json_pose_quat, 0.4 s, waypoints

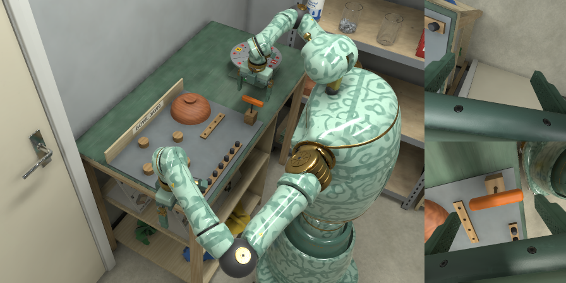R 386 -169 164, 0 -1 -100, -99 13 0, 107. L 422 420 169, -1 0 -100, -1 100 0, 110. Base. Camera 74 994 1178, 26 -63 -74, -92 -40 2
{"right": {"position": [0.386, -0.169, 0.164], "rotation": [0.001, 0.661, -0.751, 0.004], "gripper": 0.107}, "left": {"position": [0.422, 0.420, 0.169], "rotation": [0.004, 0.005, -1.000, -0.001], "gripper": 0.110}, "base": [0.000, 0.000, 0.000]}

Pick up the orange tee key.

{"right": {"position": [0.385, -0.169, 0.110], "rotation": [0.004, 0.660, -0.751, 0.000]}}
